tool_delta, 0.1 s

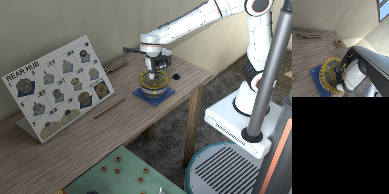R 29 848 1188, 2 100 2, 23 -2 97, 21, tips 24 37 154, 24 97 156, 9 62 106, -14 57 94, -30 56 85. Base. Camera 957, -1 64 77, 100 1 0

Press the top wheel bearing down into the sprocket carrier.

R501501488502502500501t500499500i500500500m500500500l500500500
